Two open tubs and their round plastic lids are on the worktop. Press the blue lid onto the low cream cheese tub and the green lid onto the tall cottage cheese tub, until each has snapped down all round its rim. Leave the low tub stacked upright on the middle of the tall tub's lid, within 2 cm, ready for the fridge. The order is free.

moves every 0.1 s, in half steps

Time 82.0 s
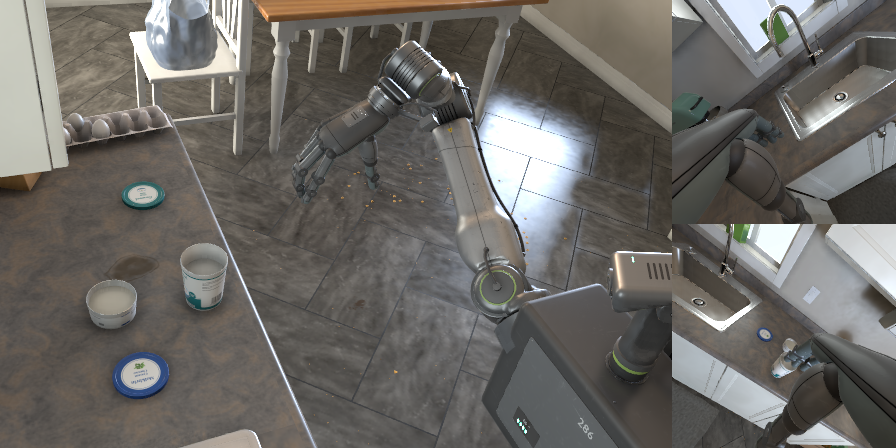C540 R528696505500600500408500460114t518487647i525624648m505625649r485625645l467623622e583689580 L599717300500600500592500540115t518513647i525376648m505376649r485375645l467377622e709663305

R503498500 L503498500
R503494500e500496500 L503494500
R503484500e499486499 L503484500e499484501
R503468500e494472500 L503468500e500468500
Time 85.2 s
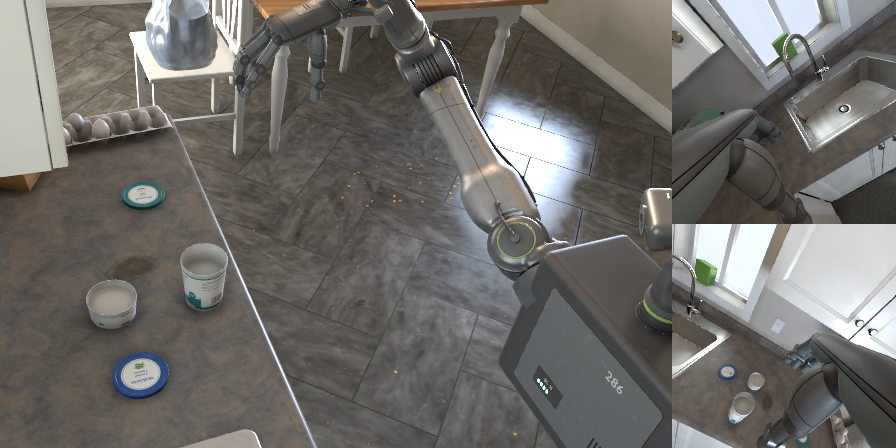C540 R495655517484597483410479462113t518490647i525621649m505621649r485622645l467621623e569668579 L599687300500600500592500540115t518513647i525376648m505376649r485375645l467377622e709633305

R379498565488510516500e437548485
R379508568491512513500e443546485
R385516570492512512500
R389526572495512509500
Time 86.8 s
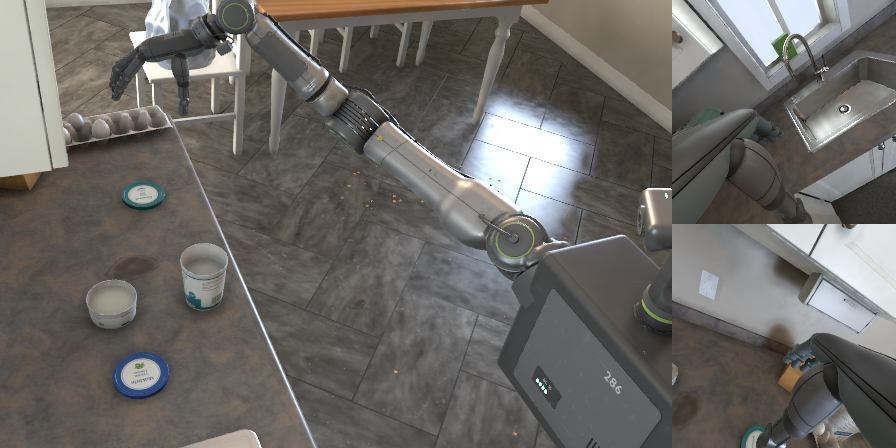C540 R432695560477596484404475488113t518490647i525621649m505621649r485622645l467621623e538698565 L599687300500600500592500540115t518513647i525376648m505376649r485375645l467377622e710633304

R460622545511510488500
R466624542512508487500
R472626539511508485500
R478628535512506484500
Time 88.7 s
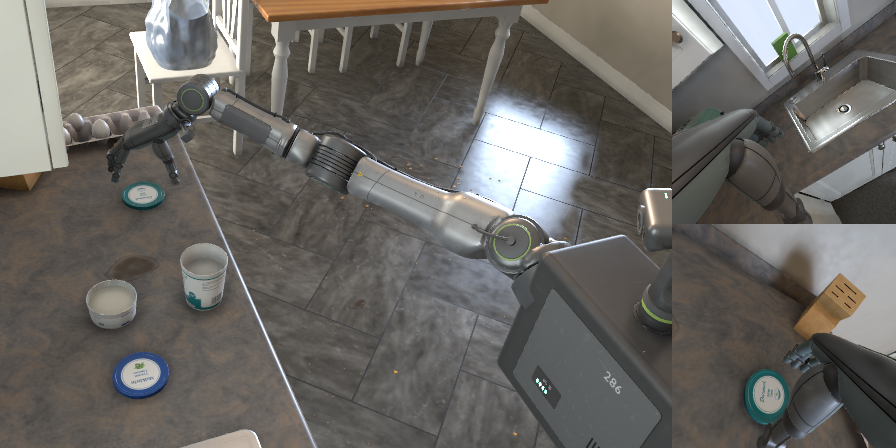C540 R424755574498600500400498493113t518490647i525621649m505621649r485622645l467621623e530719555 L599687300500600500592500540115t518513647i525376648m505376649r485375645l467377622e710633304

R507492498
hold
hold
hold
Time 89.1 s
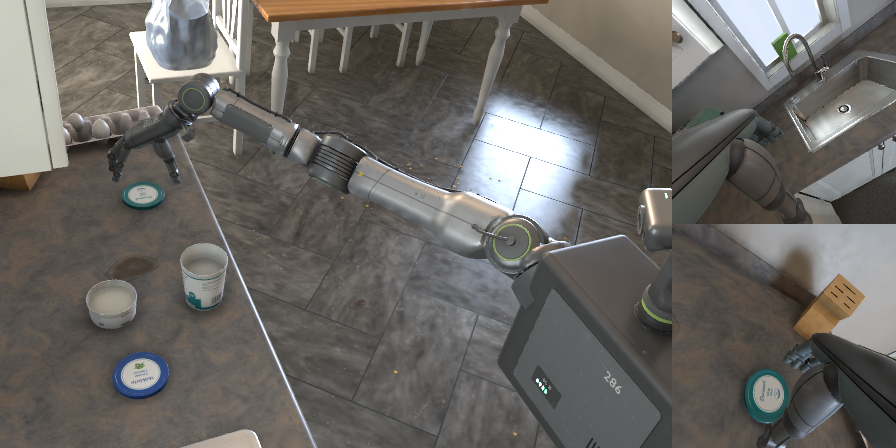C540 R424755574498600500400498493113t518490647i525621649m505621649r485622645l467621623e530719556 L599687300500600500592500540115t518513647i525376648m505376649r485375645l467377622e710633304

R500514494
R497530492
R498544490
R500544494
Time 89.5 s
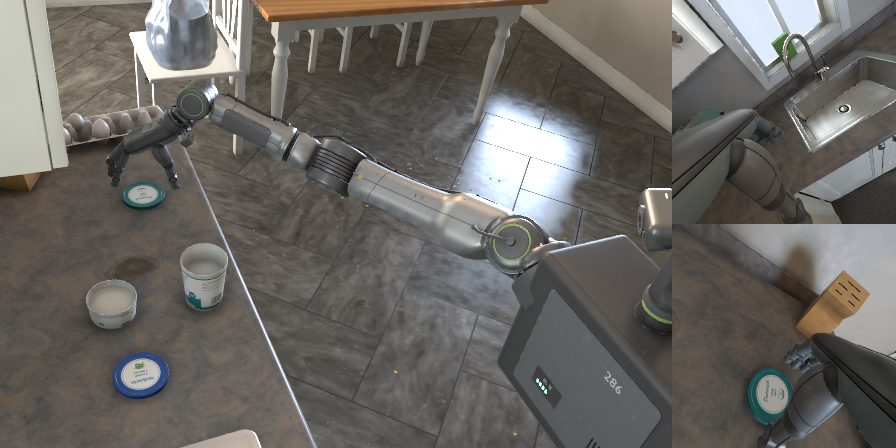C540 R424759573498600500400498493113t518490647i525621649m505621649r485622645l467621623e530721555 L599687300500600500592500540115t518513647i525376648m505376649r485375645l467377622e710633304

R503538497
R504528498
R504516498
hold
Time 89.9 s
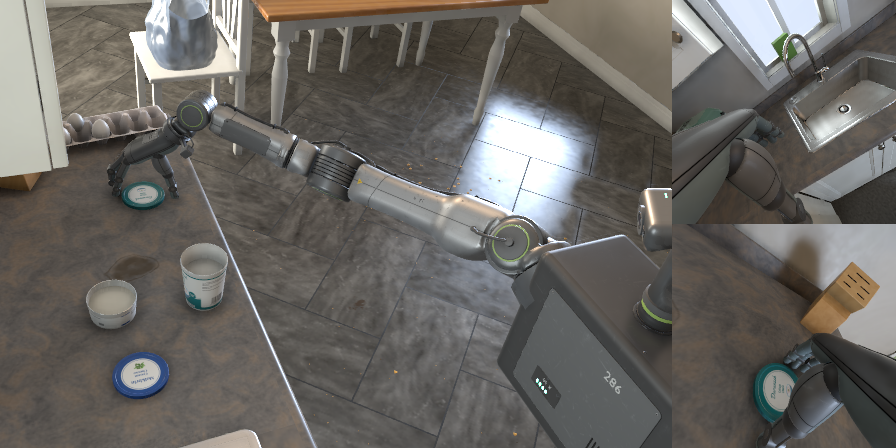C540 R424765573498600500400498493113t518490647i525621649m505621649r485622645l467621623e530724555 L599687300500600500592500540115t518513647i525376648m505376649r485375645l467377622e710633304

hold
hold
hold
R501498499
R501502499
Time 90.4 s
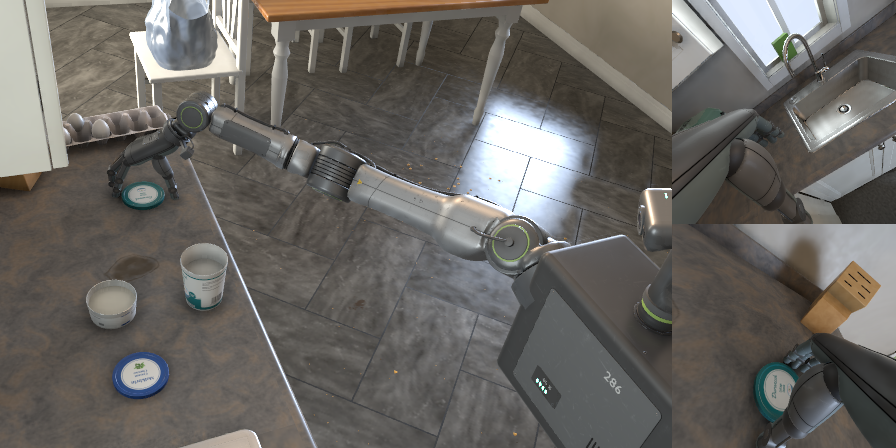C540 R424765573498600500400498493113t518490647i525621649m505621649r485622645l467621623e530724555 L599687300500600500592500540115t518513647i525376648m505376649r485375645l467377622e710633304

hold
R504500498
hold
hold
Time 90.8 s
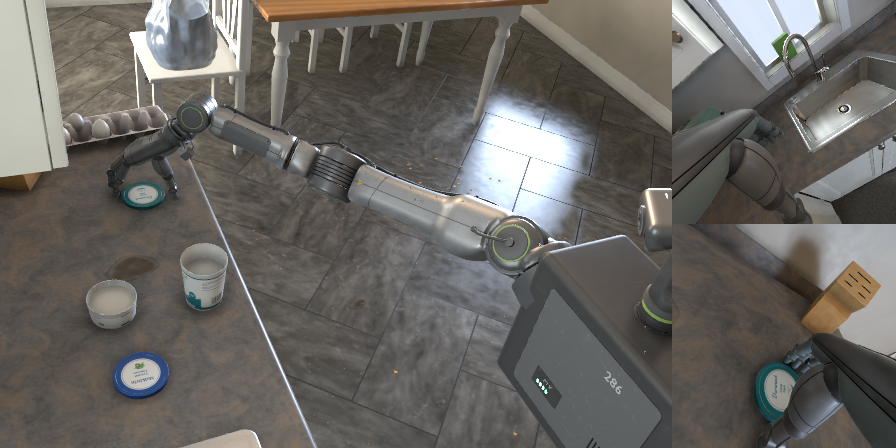C540 R424765573498600500400498493114t518490647i525621649m505622649r485622645l467621623e530724555 L599687300500600500592500540115t518513647i525376648m505376649r485375645l467377622e710633304

hold
Rt500506501i500496500m500496500r500497500
R504498498t500509501i500492500m500493500r500493500l500497502
Rt500512500i500490500m500489500r500490500l500495503
Rt500513500i500490500m500488500r500489500l500494503
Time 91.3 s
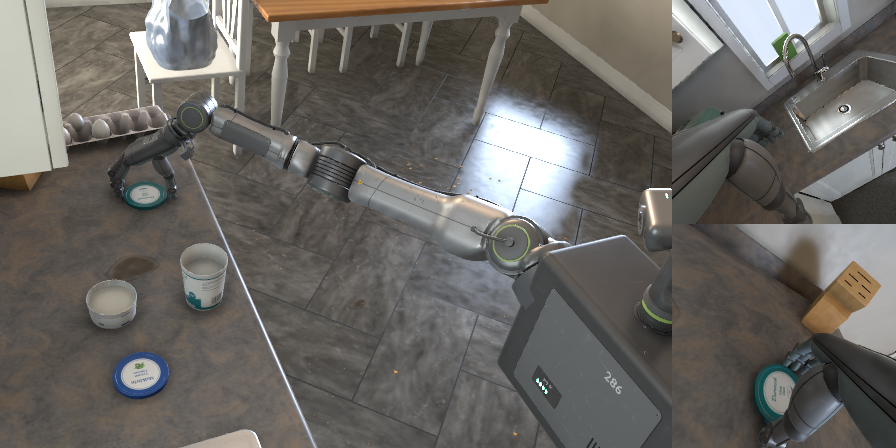C540 R424765573498600500400498493097t518498648i525612649m505613649r485614645l466618625e530724555 L599687300500600500592500540115t518513647i525376648m505376649r485375645l467377622e710633305

R501498499t500511500i500495500m500489500r500490500l501493503
Rt500502500i500499500m500495500r500495500
Rt500508501i500497500m500499500r500496500l500496502
Rt500514501i500494501m500498500l499497501
Rt501520501i500491501m500497500
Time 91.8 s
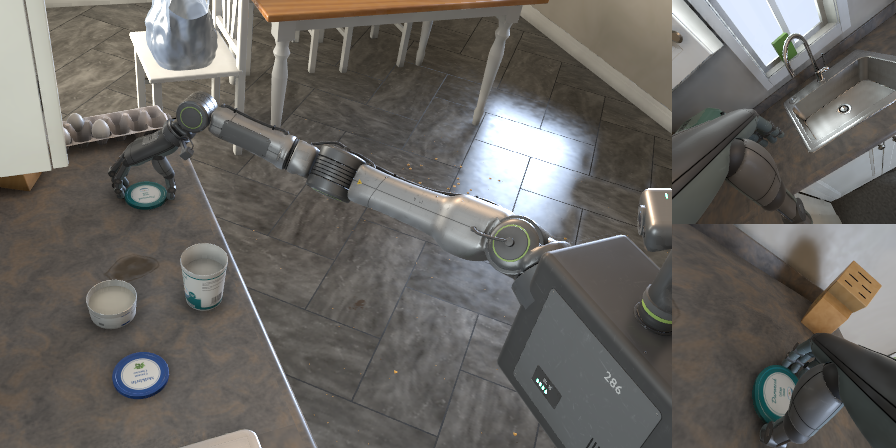C540 R424765573499600500400499493093t518499647i525610649m505610649r485606645l468609629e530724555 L599687300500600500592500540115t518513647i525376648m505376649r485375645l467377622e710633305

hold
Rm500495500
hold
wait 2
R508484491
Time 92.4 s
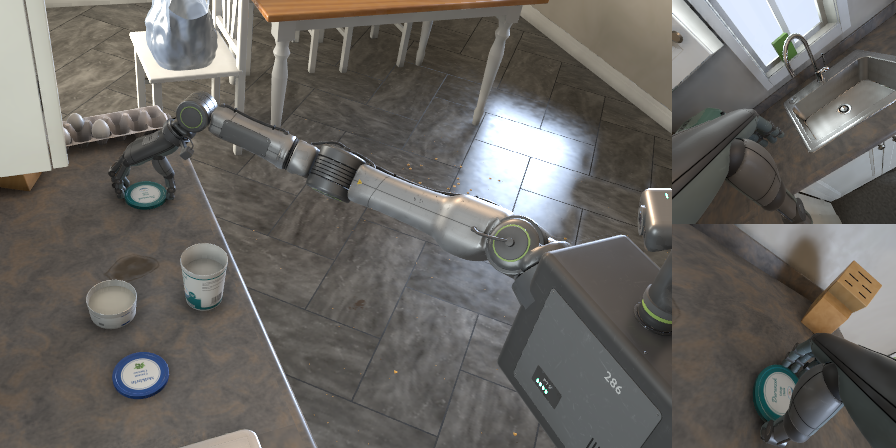C540 R424765573499600500400499493091t518502648i525610649m504611649r485605645l467607630e530724555 L599687300500600500592500540115t518513647i525376648m505376649r485375645l467377622e710633305

R514466483
R522444471
R528428458
R539418444
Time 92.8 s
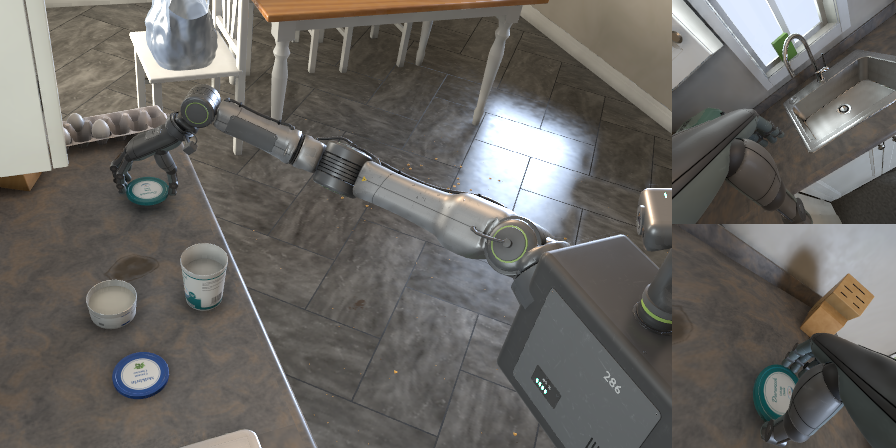C540 R426759569498600500400498493091t518502648i525610649m504611649r485605645l467607630e534724559 L599687300500600500592500540115t518513647i525376648m505376649r485375645l467377622e710633304

R547414429
R555422415
R562432405
R567442396
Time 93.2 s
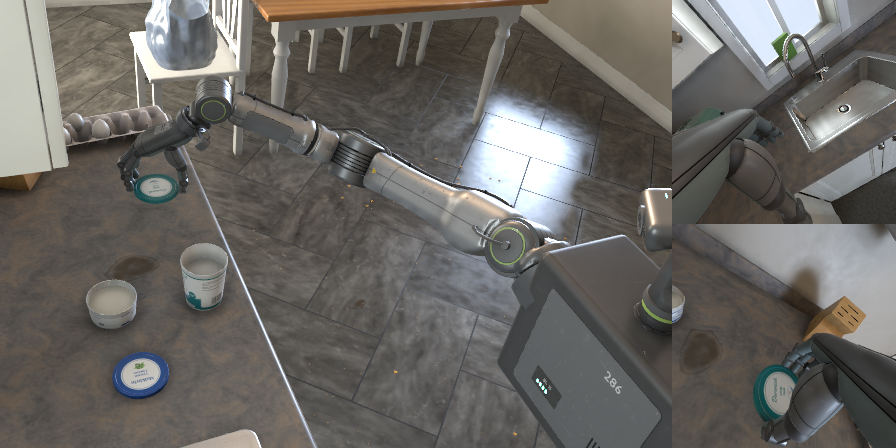C540 R435745554498600501400498494091t518502648i525610649m504611649r485605645l467607630e540722566 L599687300500600500592500540115t518513647i525376648m505376649r485375645l467377622e710633305

R570448393
R571450392
R569454392
R570454393
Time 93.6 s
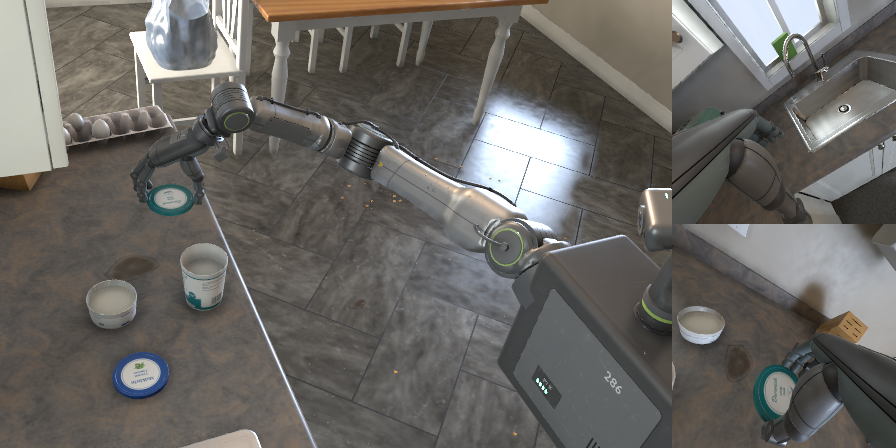C540 R447737536498600501400498494091t518502648i525610649m504611649r485605645l467607630e545719571 L599687300500600500592500540115t518513647i525376648m505376649r485375645l467377622e709633305

R569454392
R570452393
R569452392
R567456396
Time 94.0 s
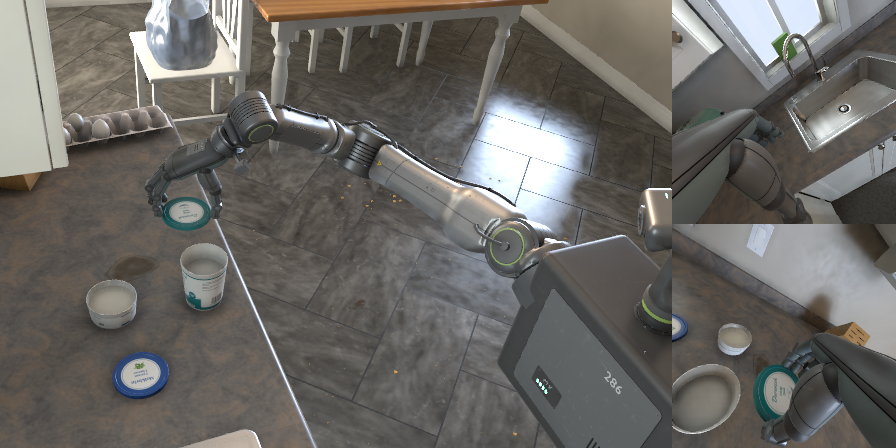C540 R458730518498600501400498494091t518502648i525610649m504611649r485605645l467607630e543717570 L599687300500600500592500540115t518513647i525376648m505376649r485375645l467377622e709633305

R563460400
R557466410
R548474422
R540488436
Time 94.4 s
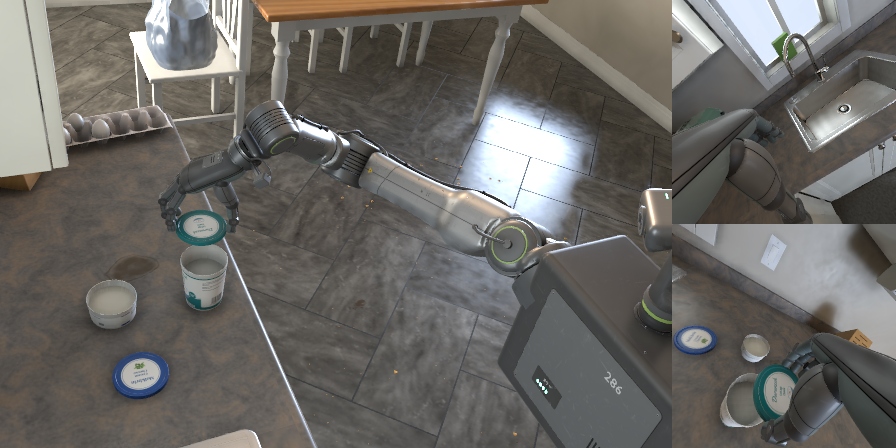C540 R467725504498600500400498494091t518502648i525610649m504611649r485605645l467607630e537720563 L599687300500600500592500540115t518513647i525376648m505376649r485375645l467377622e709633305

R534500449t501516500i498490500m501494500
R522504468
hold
hold
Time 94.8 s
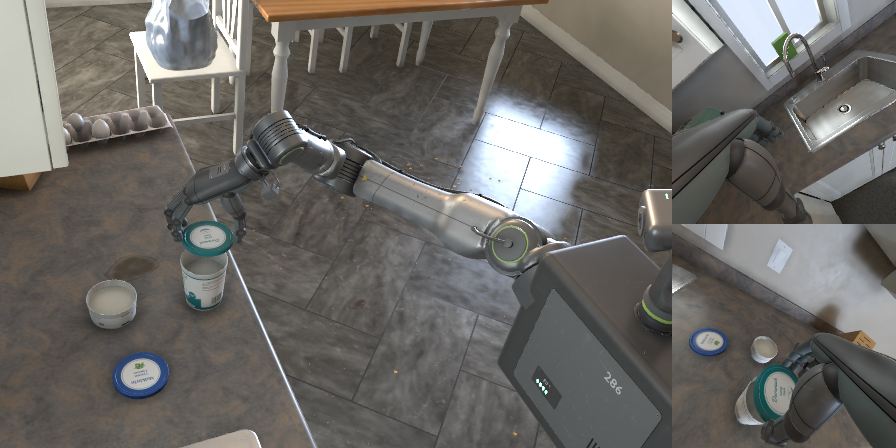C540 R470726498498600500400498494091t518502648i524610649m505611649r485605645l467607630e534723559 L599687300500600500592500540115t518513647i525376648m505376649r485375645l467377622e710633305

hold
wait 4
R501500501
hold
hold
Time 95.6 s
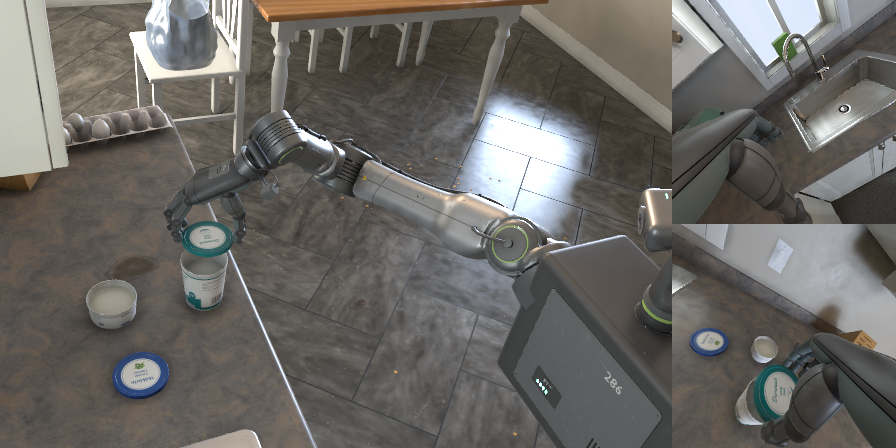C540 R470726498498600500400498493091t518502648i524610649m505611649r485605645l467607630e534723559 L599687300500600500592500540115t518513647i525376648m505376649r485375645l467377622e710633305

R503498500
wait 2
R504518496503500508500t500516501i500490501
R505536494505500518500
R510552495505500524500
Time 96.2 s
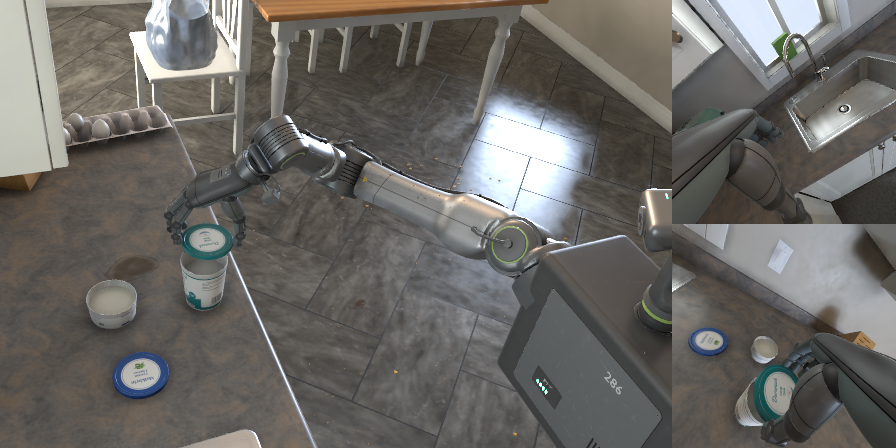C540 R470729498495600501400495493091t518502648i525610649m505611649r485605645l467607630e535725560 L599687300500600500592500540115t518513647i525376648m505376649r485375645l467377622e710633305

R513548498501500523500
R510538501499500516500
R506528500
R494516500
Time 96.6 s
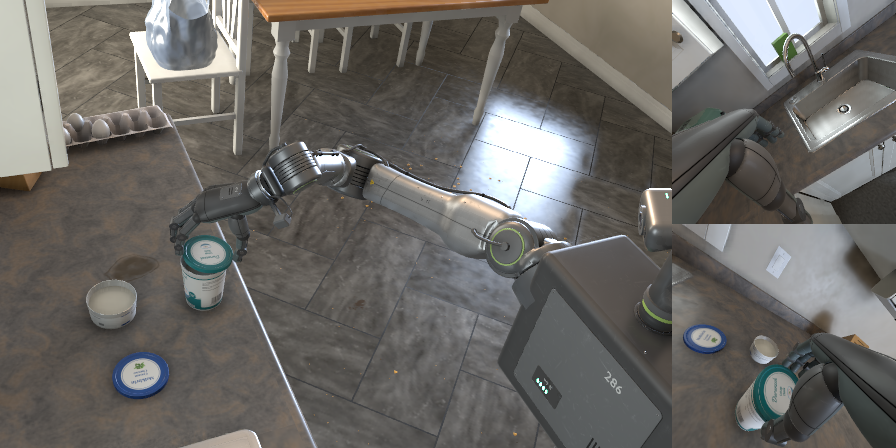C540 R471736498484599502401484493091t518502648i525610649m505611649r485605645l467607630e541729565 L599687300500600500592500540115t518513647i525376648m505376649r485375645l467377622e710633305

R486508498500500497500
R483504498501500490500
R487504499502500483500
R490508499502500480500
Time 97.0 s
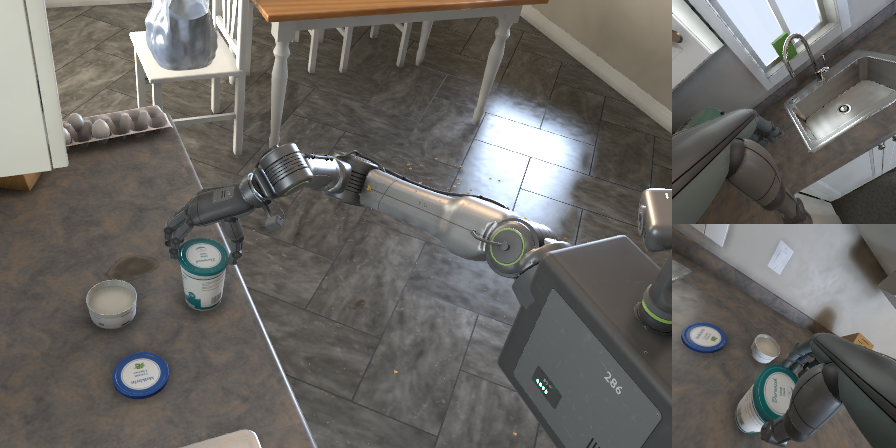C540 R468738498488599502401489493091t517502648i525610649m505611649r485605645l467607630e538732561 L599687300500600500592500540115t518513647i525376648m505376649r485375645l467377622e709633305

R494512500502500480500
R497508500501500487500
hold
R503500500500500497500
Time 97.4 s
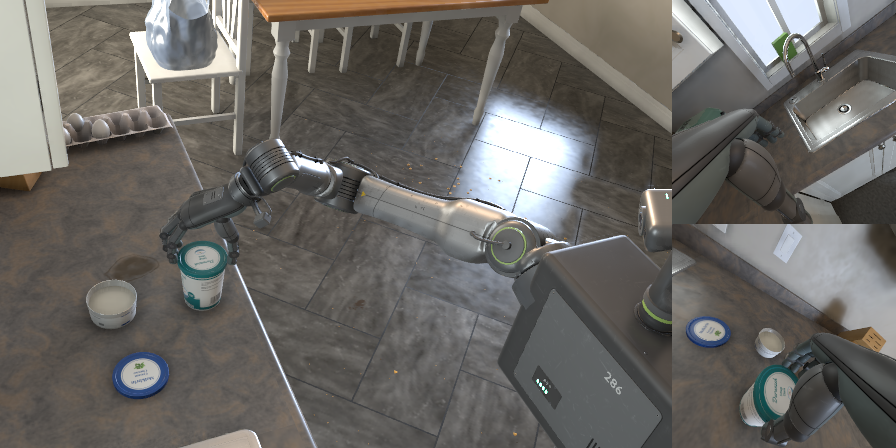C540 R468739497498600503400498493091t517501648i525610649m505611649r485605645l467607630e535734557 L599687300500600500592500540115t518513647i525376648m505376649r485375645l467377622e710633305

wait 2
R501500501
Rt500508500i500495500m500497500
R501498501t501500500i500500501m500500501
Rt500499500i500501500m500501500r500501500l500501500
R503496500m500501500
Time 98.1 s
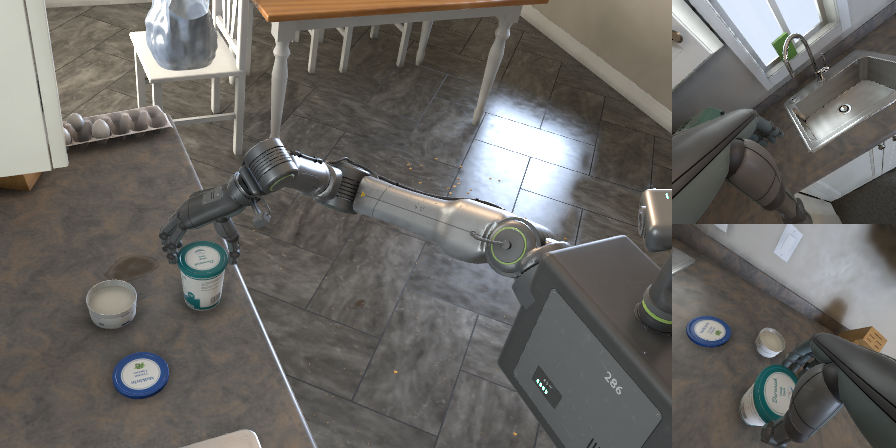C540 R468739497498600503400498493093t517500648i525611649m505611649r485605645l467607630e534734557 L599687300500600500592500540115t518513647i525376648m505376649r485375645l467377622e710633305

R503492500t500500501i500501499m500501499r500502500l500502500
R503488500t500499500i500501500m500502500r500502500
R503480500t500496500i500506500m500505500r500506500l500504498
R504474501t500492500i500508500m500508500r500512500l500509496
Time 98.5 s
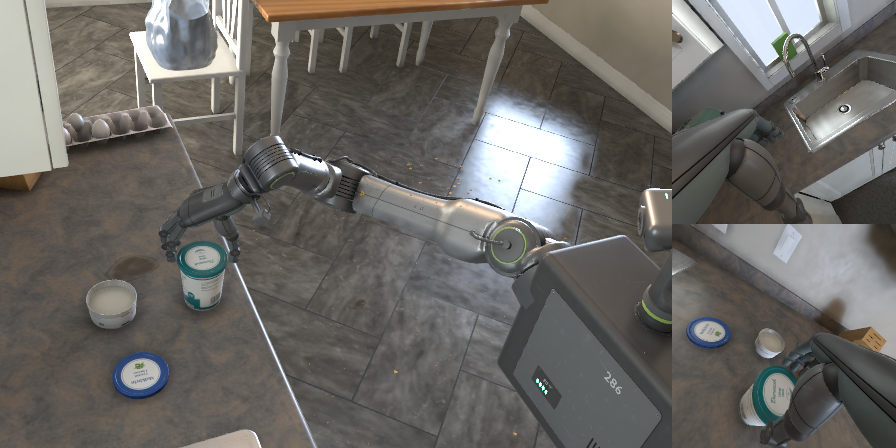C540 R468738497498600503400499493101t517497648i525615649m505615649r485610645l467608629e534733556 L599687300500600500592500540115t518513647i525376648m505376649r485375645l467377622e710633305

R518470501499500501500t500492500i500505501m500508500r500512500l501509496
R544472503494500500500t501495500i500504501m500505500r500510500
R571482506i500502500l499508497
R589492507l498507497
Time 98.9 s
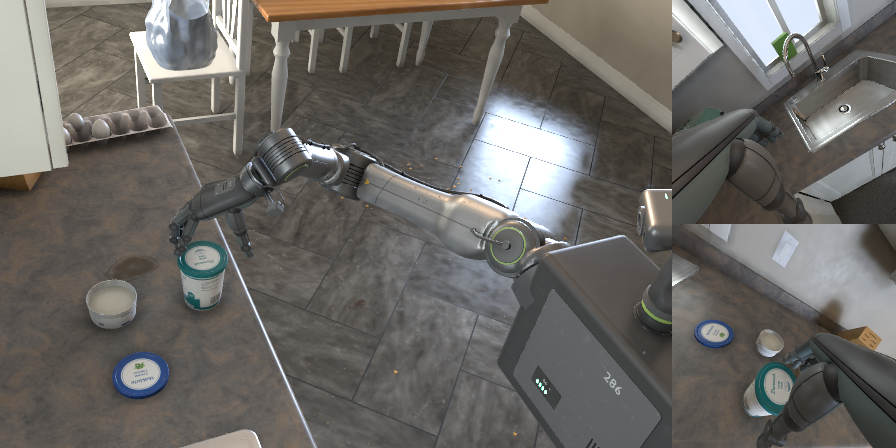C540 R475734498498600501400498493112t518490648i525619650m505621649r485622645l468617626e537727561 L599687300500600500592500540115t518513647i525376648m505376649r485375645l467377622e710633304

R585504506l499506497
R564514502499500499500
R538520500
R520524499
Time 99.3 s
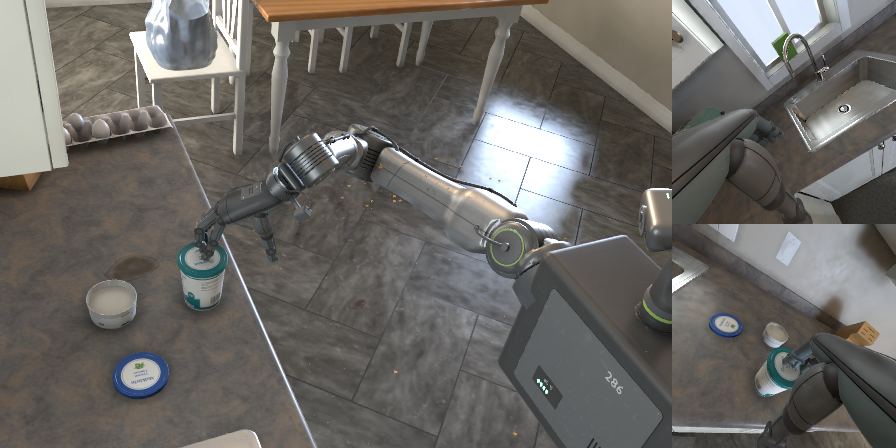C540 R484736498498600500400498493111t518490648i525616651m505621649r485622645l467619624e544720570 L599687300500600500591500540115t518513647i525376648m505376649r485375645l467377622e710633305

R511524502
R509522503l499502499
R509526503i500506498
R507532501m500498501
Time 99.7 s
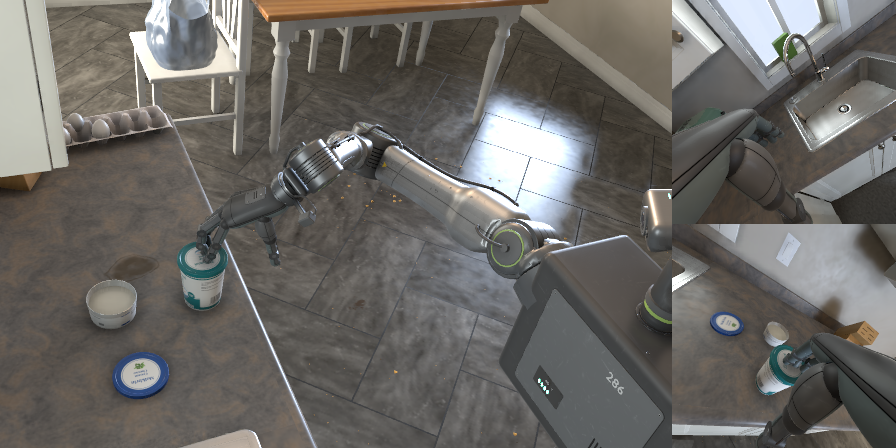C540 R486738498495600500400495493114t518490648i525619650m504625648r485622645l467620624e547720572 L600687300500600500592500540115t518513647i525376648m505376649r485375645l467377622e709633305

R506534503i500505498
R506534503i500505498m501495502
R504534504m501494503
R502532504i501504498m501493504
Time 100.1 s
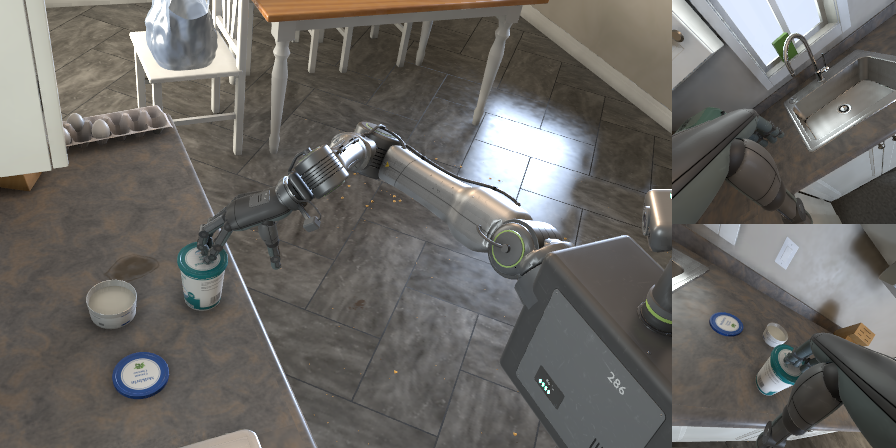C540 R486739498492600500401492494114t518490648i524621649m504626647r485622645l467620624e548720573 L600687300500600500592500540115t518513647i525376648m505376649r485375645l467377622e709633305

Ri501504498m501491504
Ri501505497m502490504
Ri501506496m502489504
Ri501508496m502488505
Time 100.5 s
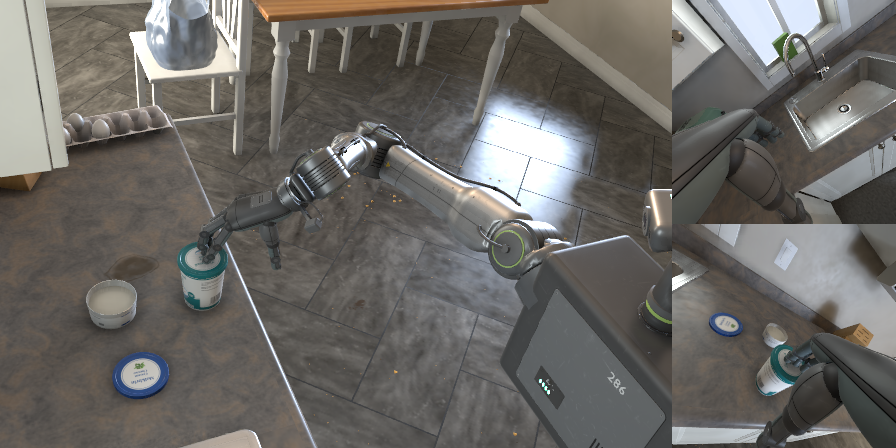C540 R486739498490600500401491494114t518490648i525624648m504626647r485622645l467620624e549720574 L600687300500600500592500540115t518513647i525376648m505376649r485375645l467377622e709633305

R499526504i501507496m502487505
R499510504i500501500m502486505
R499492504i500495503
R500480506i500493504m502485504
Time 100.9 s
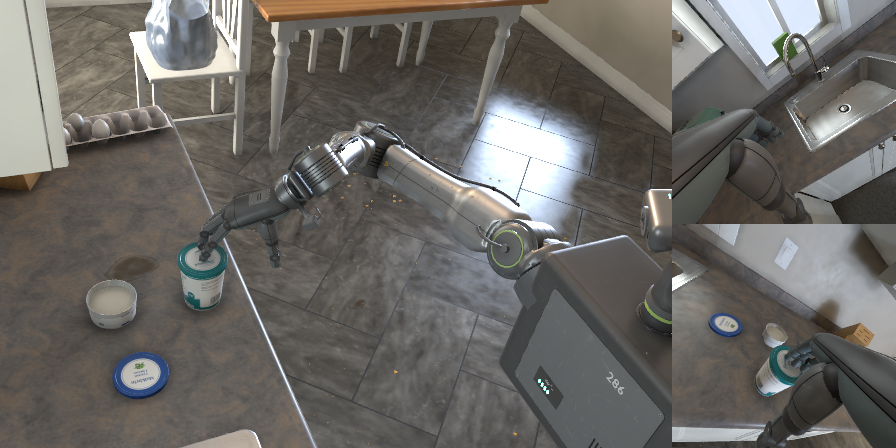C540 R486738498492600501401492494114t518490648i525627647m505624650r485622645l467620624e548719573 L599687300500600500591500540115t518513647i525376648m505376649r485375645l467377622e709633305

R500470500
R492470485498494490500m501488501
R479474464500488494500m500499499
R461492439500482497500m499508497
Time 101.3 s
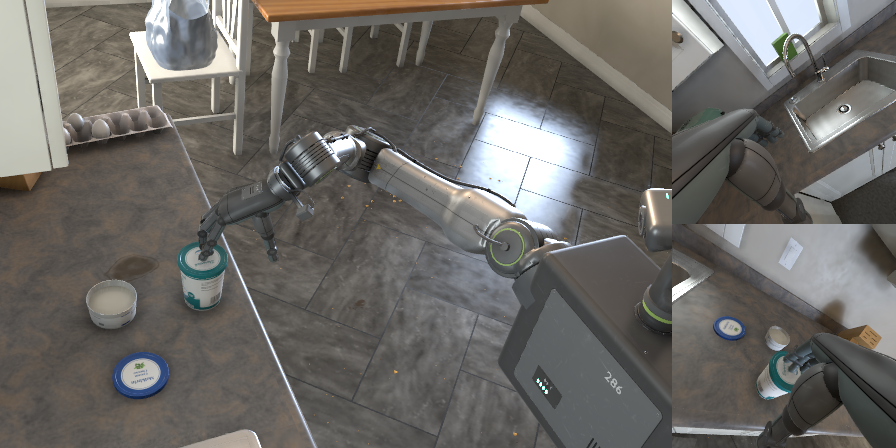C540 R485734496497600500400497491108t518490648i525622649m506611652r485622645l467620624e543720569 L599687300500600500592500540115t518513647i525376648m505376649r485375645l467377622e709633305

R447510422500478497500m499510497
R436524410499476499500m499508498
R432530403500474500500
R432532400501472501500
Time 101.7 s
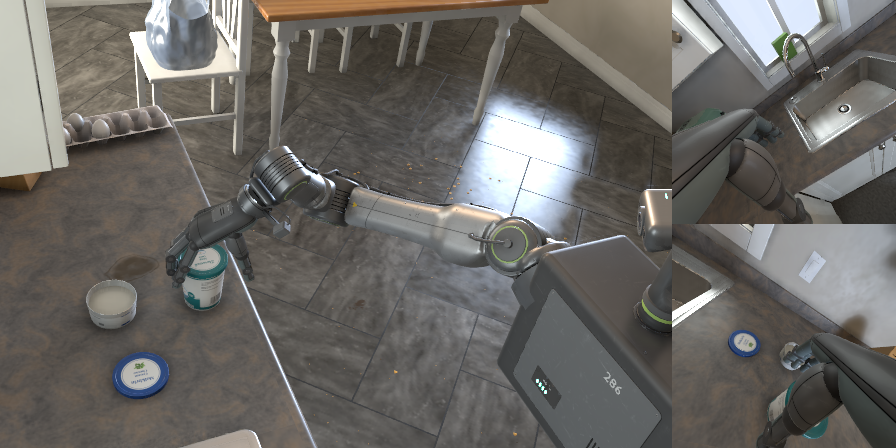C540 R473738481499600499403499476114t518490648i525622649m505621649r485622645l467620624e529737549 L599687300500600500592500540115t518513647i525376648m505376649r485375645l467377622e709633305

R432534398501472501500
R432536400501472501500
R430536402500472503500
R433540407500474503500
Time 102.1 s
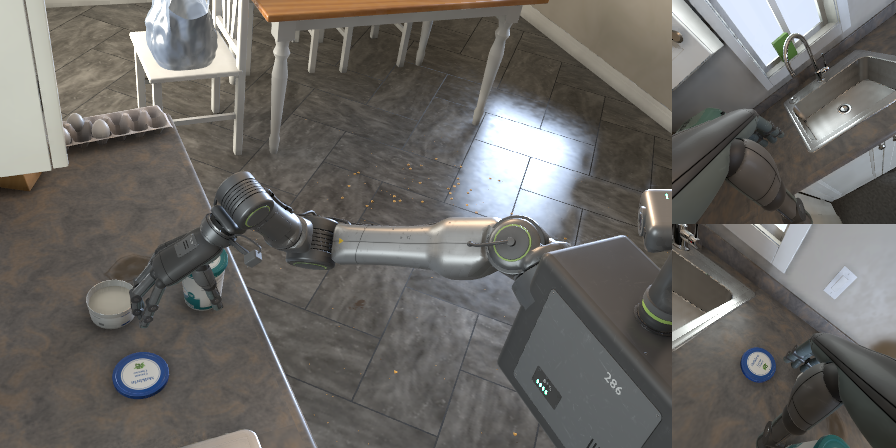C540 R461744464500600500408500460114t518490648i525622649m505621649r485622645l467620624e521749526 L599687300500600500592500540115t518513647i525376648m505376649r485375645l467377622e710633305

R439542416500474503500
R448544427499478504500
R457546441499480504500
R467544456499484504500
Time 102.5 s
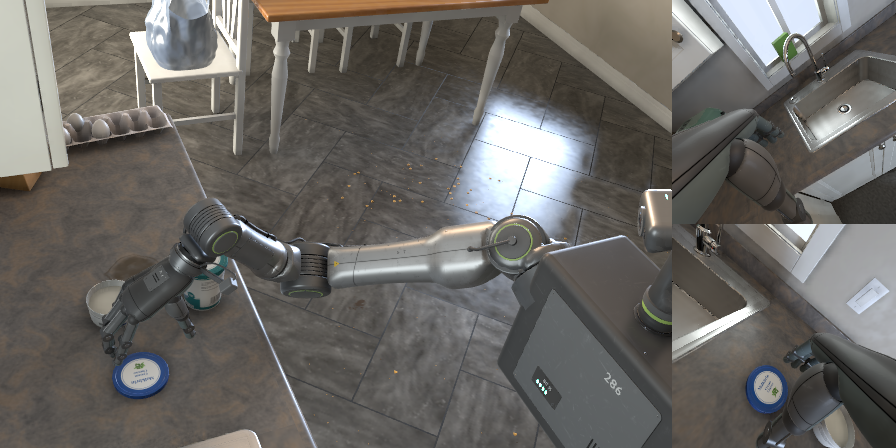C540 R453750452500600500414499449114t518490648i525622649m505621649r485622645l467620624e519754510 L599687300500600500592500540115t518513647i525376648m505376649r485375645l467377622e710633304

R475538468499488501500
R485526483
R493512493
hold
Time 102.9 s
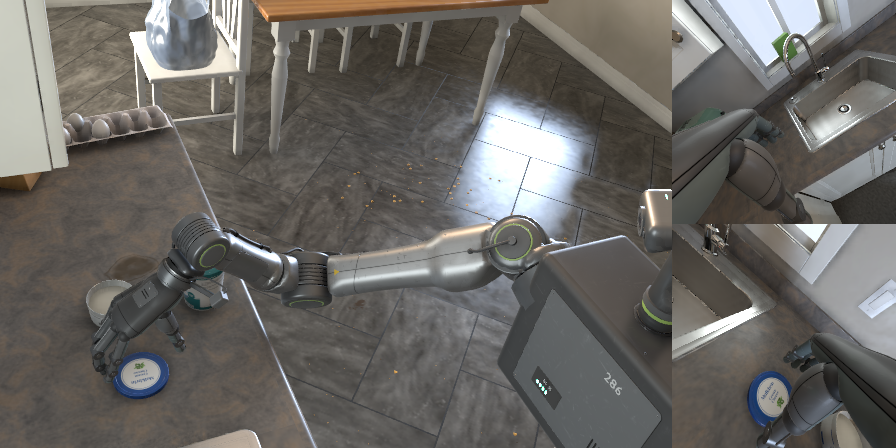C540 R450756447499600499417499445114t518490648i525622649m505621649r485622645l467620624e519756506 L599687300500600500592500540115t518513647i525376648m505376649r485375645l467377622e710633304

hold
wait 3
R502500504
hold
hold
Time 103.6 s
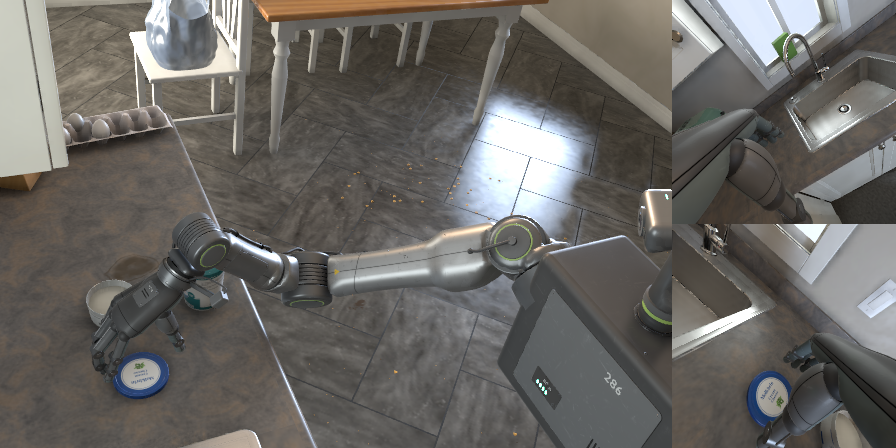C540 R450756448499600499417499445114t518490648i525622649m505621649r485622645l467620624e519756506 L599687300500600500592500540115t518513647i525376648m505376649r485375645l467377622e710633304

R500498503
hold
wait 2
R499514501
R497530500
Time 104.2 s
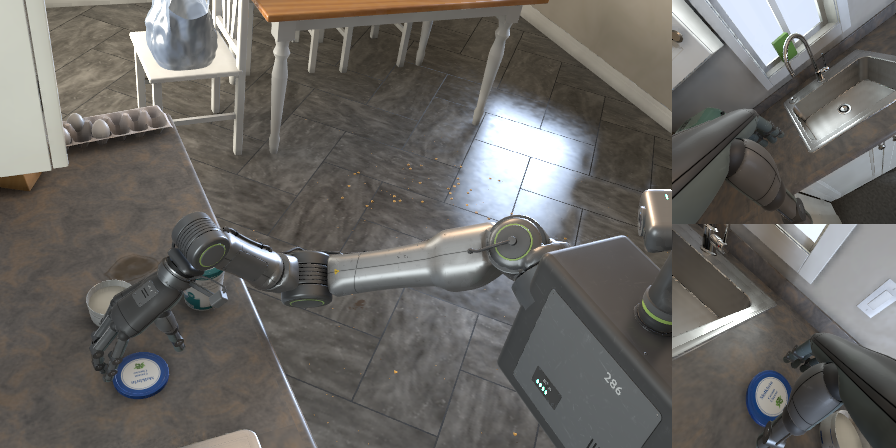C540 R449756448499600499417499445114t518490648i525622649m505621649r485622645l467620624e520756506 L599687300500600500592500540115t518513647i525376648m505376649r485375645l467377622e710633304

R497544500
R497544500
R499538501
R501530501
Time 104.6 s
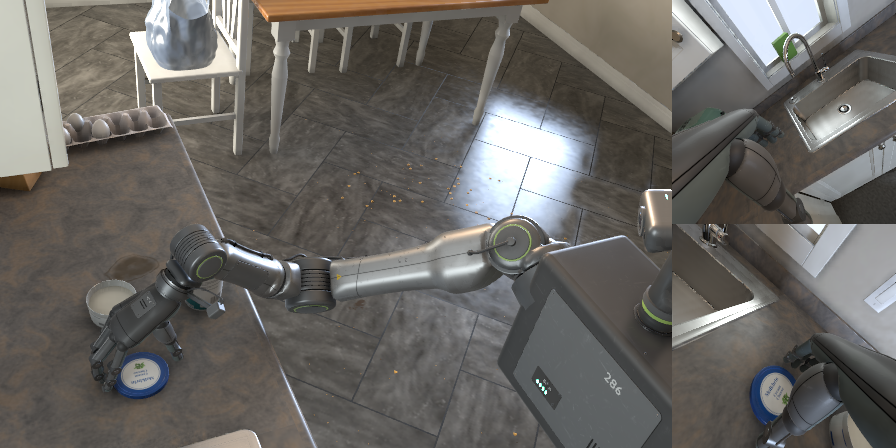C540 R449763448499600499417499445114t518490648i525622649m505621649r485622645l467620624e522761506 L599687300500600500592500540115t518513647i525376648m505376649r485375645l467377622e710633304

hold
R503506500
hold
hold
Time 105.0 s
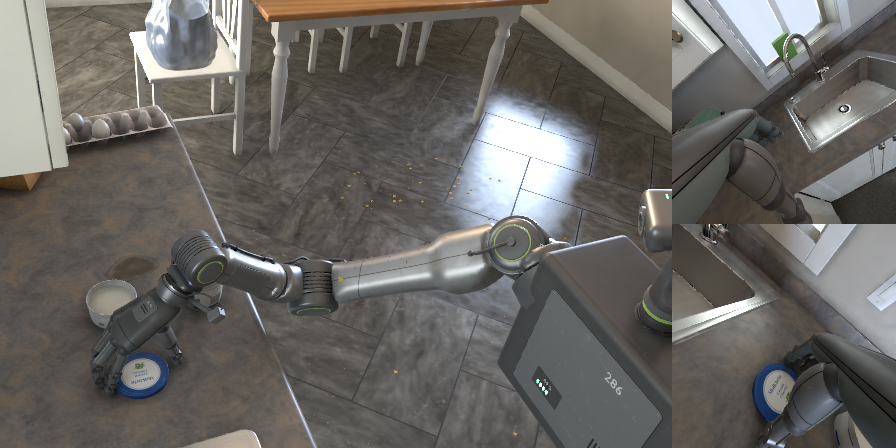C540 R449765448499600499417498445114t518490648i525622649m505622649r485622645l467620624e523762506 L599687300500600500592500540115t518513647i525376648m505376649r485375645l467377622e710633304

R501502501500498500500t500505500i500497500m500496500r500497500l500497502
R501500501t500508500i500493500m500493500r500494500l500494503
Rt500511500i500491500m500490500r500491500l500492504
Rt500512500i500490499m500488500r500489500l501492504
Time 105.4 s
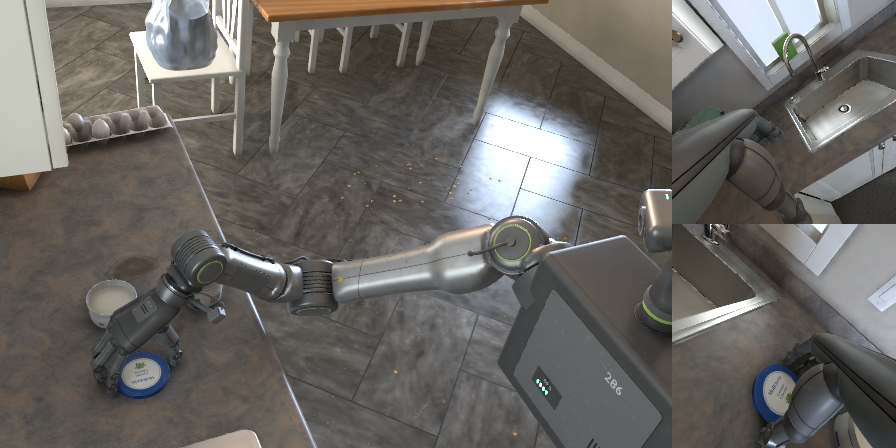C540 R449765448499600499417498444099t518497648i525613649m505614649r485614645l467613627e523762506 L599687300500600500592500540115t518513647i525376648m505376649r485375645l467377622e710633304

Rt500507500i500491499m500495500r500490500l500497501
Rt500503500i500501500m500499500r500496500l500496501
Rt500509501i499498501m500499500r500498500
Rt500515501i499495501m500497500r500499500
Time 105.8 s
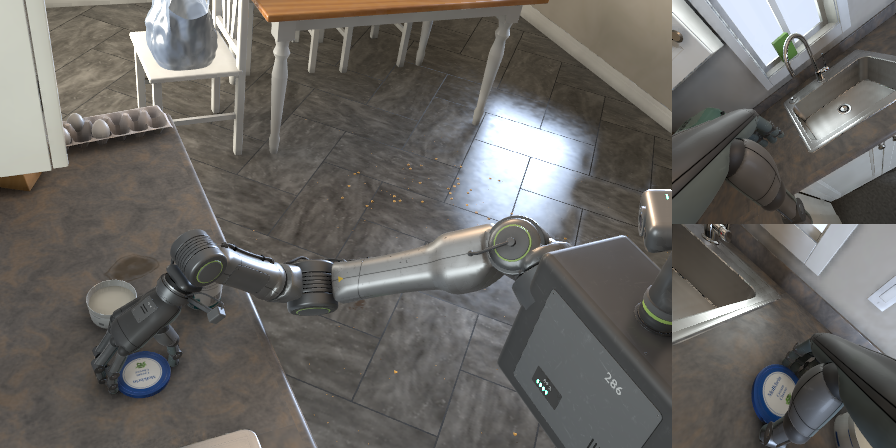C540 R449765448499600499417499444095t518499647i525612649m504612649r485608645l468605630e523762506 L599687300500600500592500540115t518513647i525376648m505376649r485375645l467377622e710633304

Rt500520501i499491501m500495500
Rt500518501i500491501
Rt501518501m501494500r500499500
hold
hold
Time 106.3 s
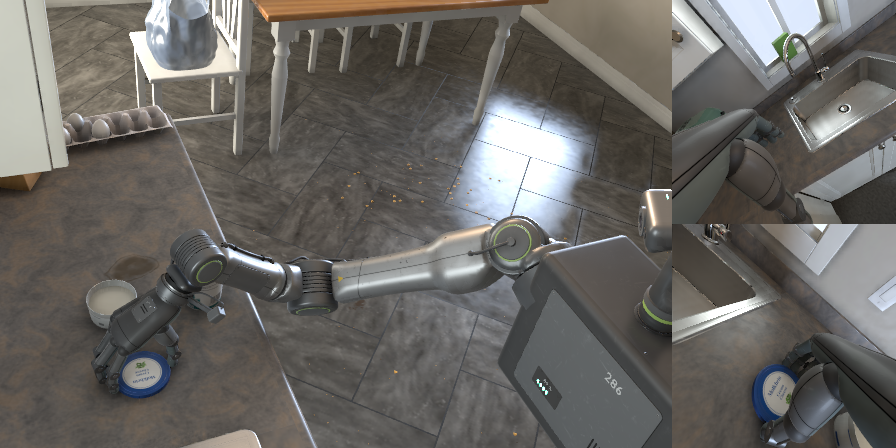C540 R449765448499600499417499444093t518501648i525611649m505612649r485606645l468604631e523762506 L599687300500600500592500540115t518513647i525376648m505376649r485375645l467377622e710633304

hold
R496486510499498501500
R492470517499494501500
R485448530499490501500
R483434539500486500500
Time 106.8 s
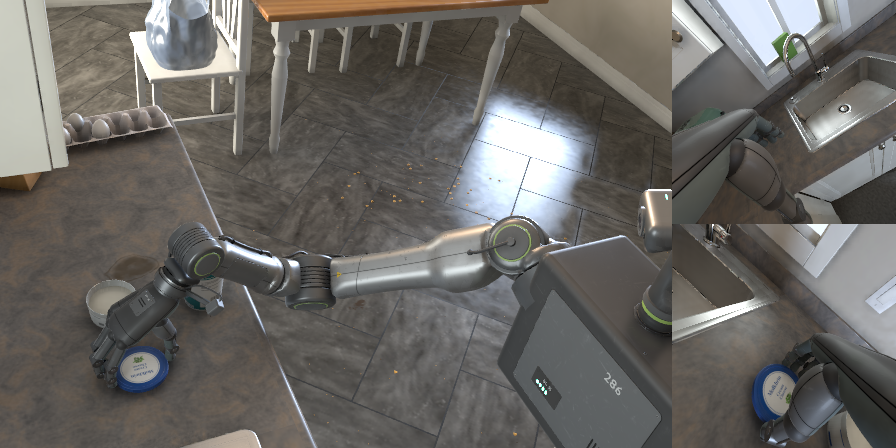C540 R447762450499600499419498442093t518501648i525612649m505612649r485606645l468604631e521759508 L599687300500600500592500540115t518513647i525376648m505376649r485375645l467377622e710633304

R475424553500482500500
R467420565500480500500
R456422579499478501500
R451432591499476501500
